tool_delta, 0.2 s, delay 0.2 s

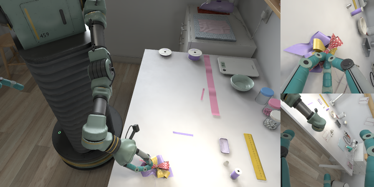R -374 354 323, 83 52 -20, -1 -35 -94, 142, tips 0 -82 147, 71 41 147, -71 41 147. L 26 673 284, 76 64 -13, 63 -77 -10, 0, tips 0 3 148, 7 -5 149, -8 -4 149. Camera 1469, 0 72 69, 100 1 0

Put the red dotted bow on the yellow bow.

R500500500 L500504499500500500559t500541499i529484497m472483497
